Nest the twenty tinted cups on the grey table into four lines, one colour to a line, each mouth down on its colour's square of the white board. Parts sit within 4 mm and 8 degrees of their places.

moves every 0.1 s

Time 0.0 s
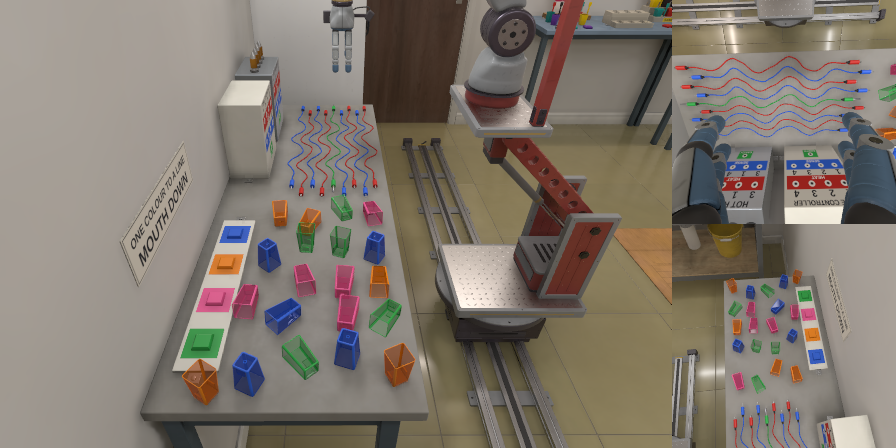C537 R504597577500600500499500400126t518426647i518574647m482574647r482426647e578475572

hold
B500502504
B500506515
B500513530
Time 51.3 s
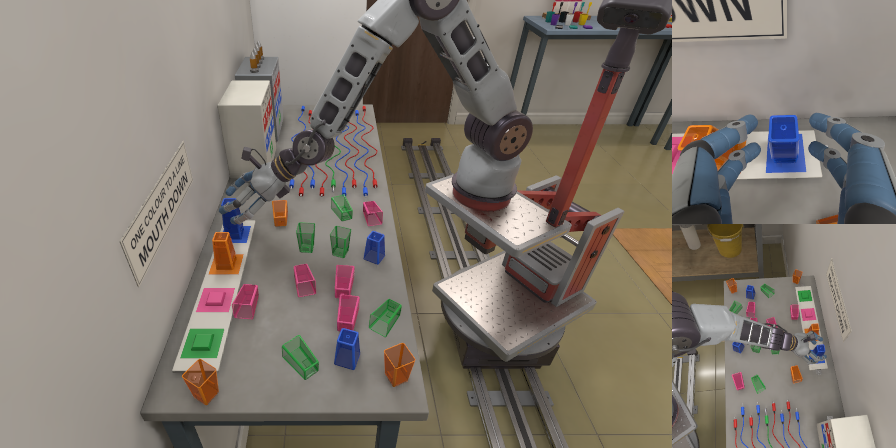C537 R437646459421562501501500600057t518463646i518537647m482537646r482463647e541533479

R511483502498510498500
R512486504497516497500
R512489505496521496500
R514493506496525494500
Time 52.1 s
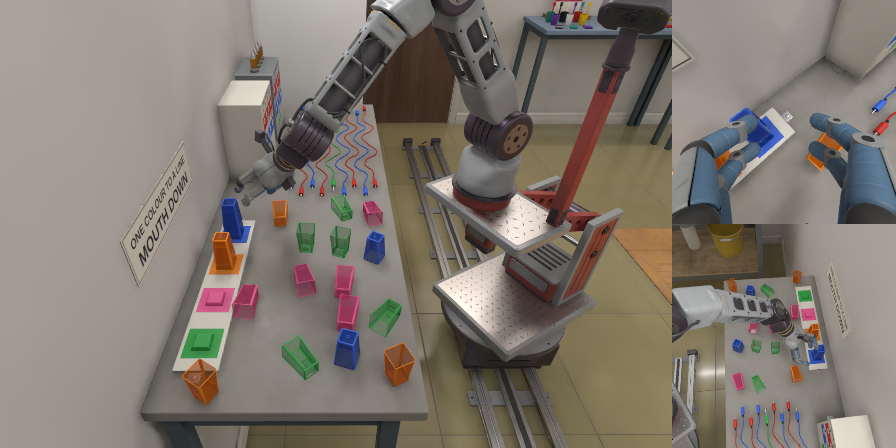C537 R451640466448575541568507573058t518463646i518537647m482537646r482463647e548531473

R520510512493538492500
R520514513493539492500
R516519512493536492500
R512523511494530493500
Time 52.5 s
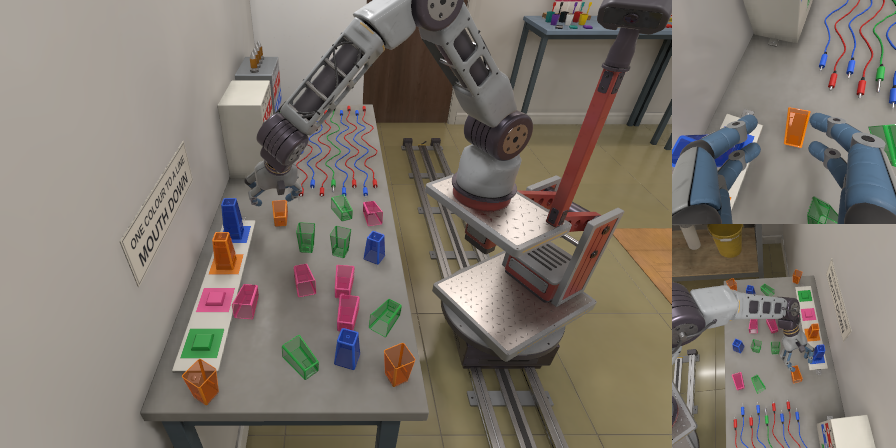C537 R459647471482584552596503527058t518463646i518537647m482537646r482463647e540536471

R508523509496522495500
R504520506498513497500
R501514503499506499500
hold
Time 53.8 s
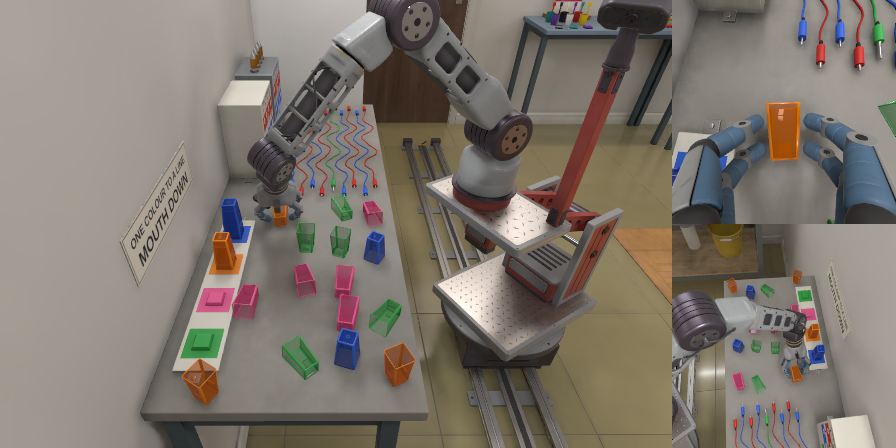C537 R462663475495586551599500510042t518471646i518529647m482530647r482471647e530546471

R500506502t500504500i500495500m500495500r500505500
R500503501t500504500i500495500m500495500r500505500
Rt500501500i500495500m500495500r500505500
Rt500499500i500500499m500495500r500505500
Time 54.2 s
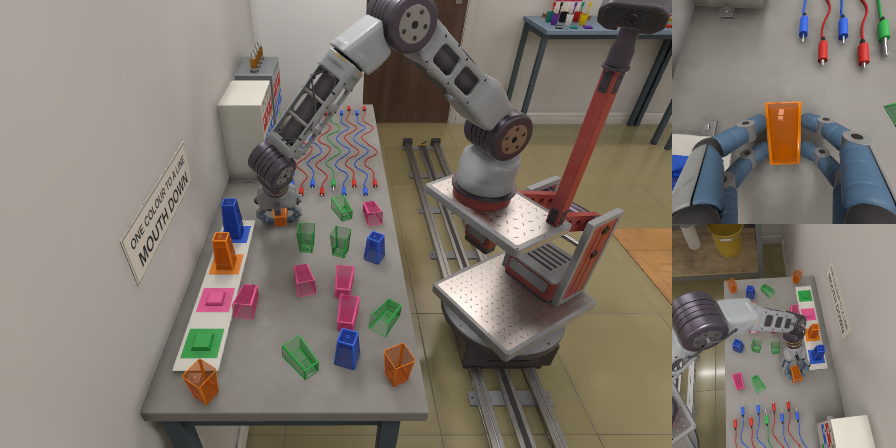C537 R461665476494586551599500511036t518474647i518526647m482524647r482477647e529546471

Rt500501500i500498500m500499500r500502500
Rt500505499i500493498m500494498r500507498
Rt500506499i500492498m500493498
Ri500492498
Rr500507498
R500499500
R500492500500501501500
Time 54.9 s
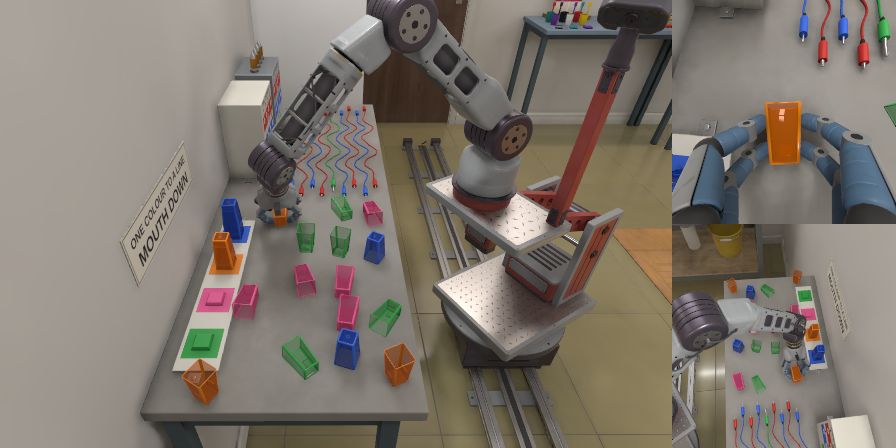C537 R461665476494586551599500511034t518475647i518525647m482523647r482477647e529546471

R499484499499503503500
R497474495497506509500
R495467491496509516500
R493462484493514523500
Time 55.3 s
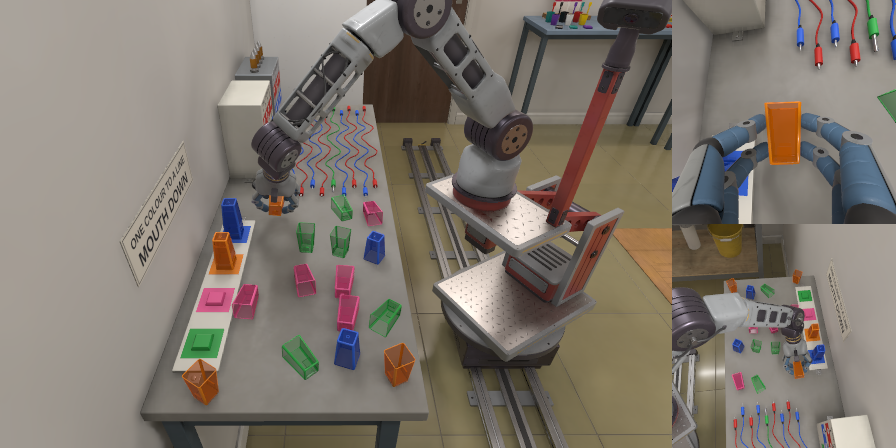C537 R460653473485587548598518499034t518475647i518525647m482523647r482477647e535540472

R490463478490518528500
R487467474486520530500
R486473473484520530500
R485477473481520529500
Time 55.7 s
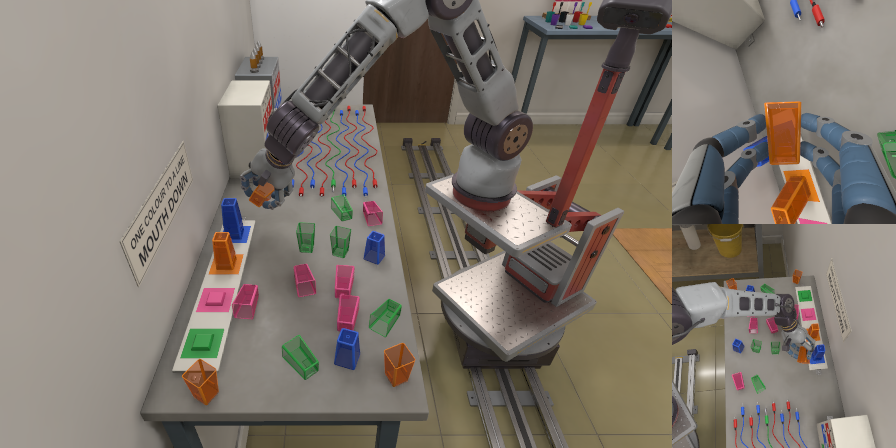C537 R453639462460583538577553466034t518475647i518525647m482523647r482477647e546532473

R486481473479519528500
R486485473478518526500
R486488473477517525500
R486490474476515523500
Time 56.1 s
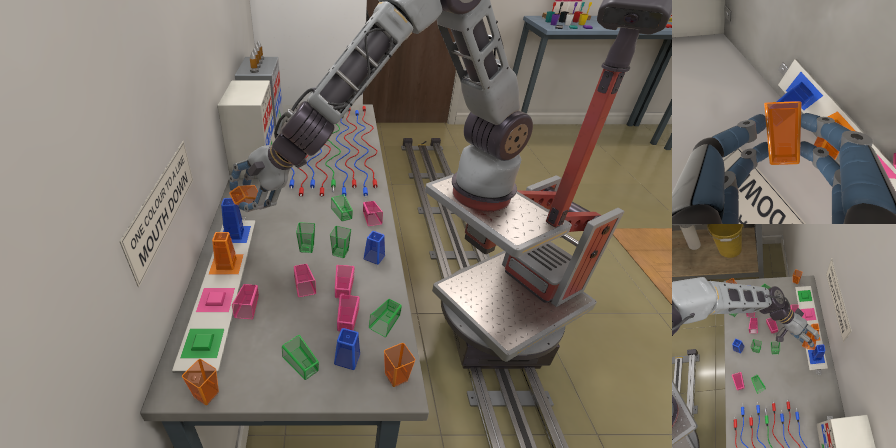C537 R446633450438574526542560431034t518475647i518525647m482523647r482477647e551529472

R487492476475513521500
R488496478475512519500
R488497478475511518500
R488500479474510517500
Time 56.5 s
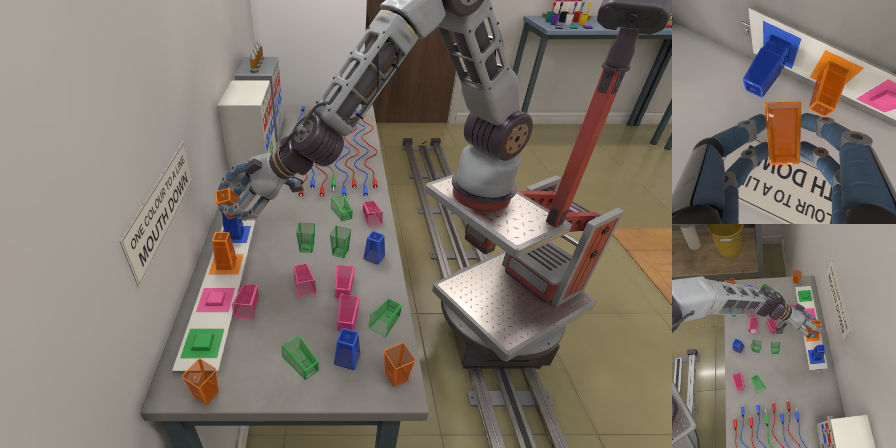C537 R441631440422561513514538409034t518475647i518525647m482523647r482477647e551530470

R489501481473509516500
R490504483475507514500
R492507486478505512500
R494509491483504509500
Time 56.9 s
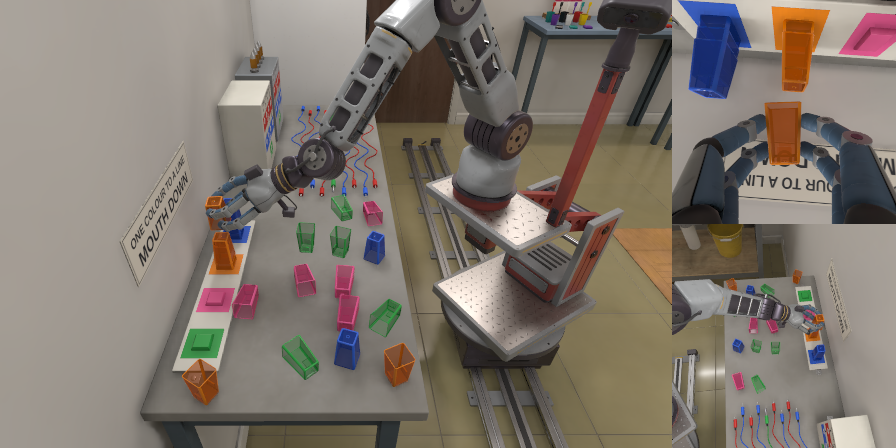C537 R437633433412548503501507400034t518475647i518525647m482523647r482477647e547533467

R497511495489502505500
R499508498494501503500
R500504500
hold
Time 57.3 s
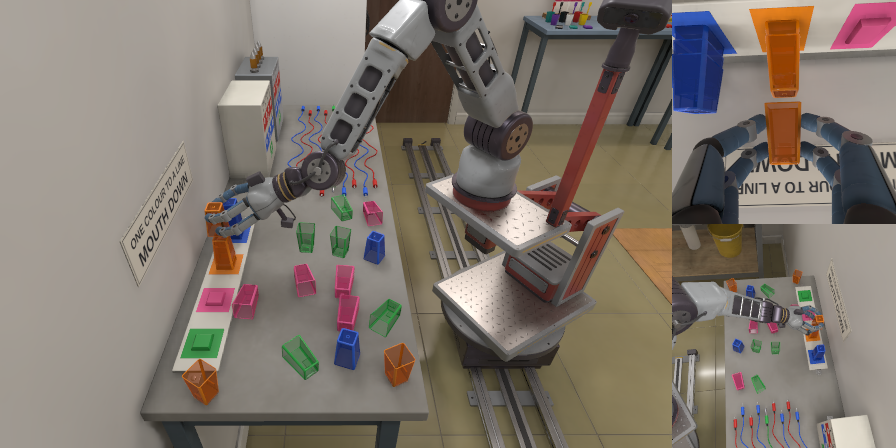C537 R436635432411545501499499400034t518475647i518525647m482523647r482477647e545536465

R500500500
hold
R500503499
R501508498501499499500
R502517498
R501524499500499499500
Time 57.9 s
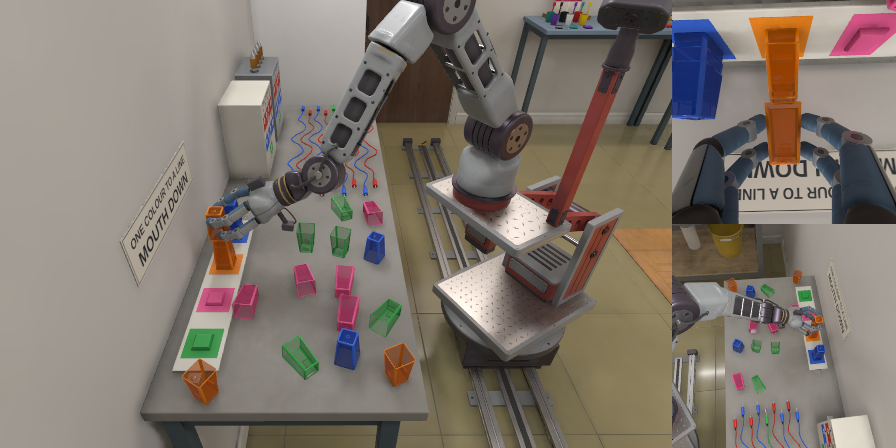C537 R436639431411546500500500400034t518475647i518525647m482523647r482477647e543537464

R500527499
R500524500
R500519500
R500512500
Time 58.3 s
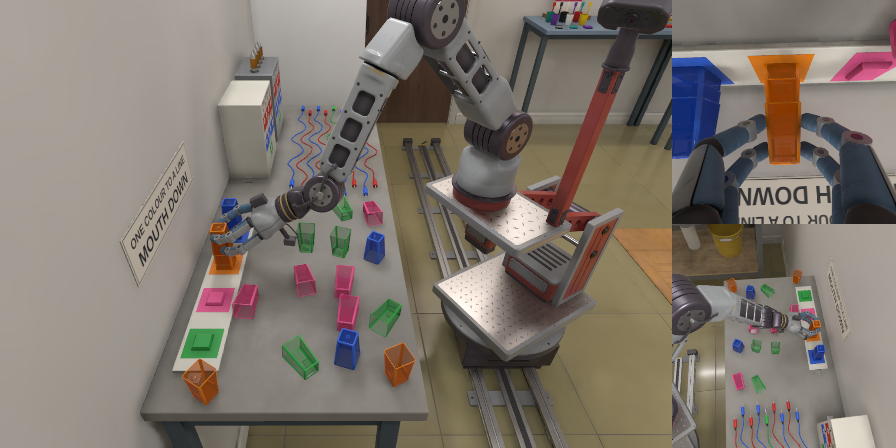C537 R437649431411546500500500400034t518475647i518525647m482523647r482477647e539543461

R500505500
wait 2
R500501500t500503499i500495499m500496499r500504499
Rt500501500i500499500m500499500r500501500
R500501500t500499500i500501500m500501500r500499500
